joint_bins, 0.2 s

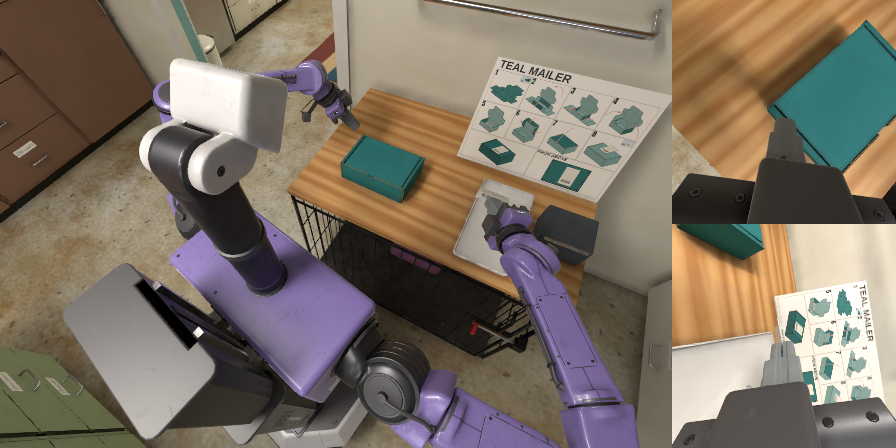R joints 130 84 49 129 -100 -24 -53, 539 -212 171, 74 55 -39, 42 7 91, 0. L joints 129 59 50 98 -47 -59 0, 594 255 136, 40 -37 -84, -69 -72 -1, 0. Torso joints 496. Base. Camera -5 -237 798, 37 39 -85, 65 -76 -7

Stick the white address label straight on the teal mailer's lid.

107 95 149 132 61 115 221 0 128 128 128 128 128 128 128 0 128 128 128 128
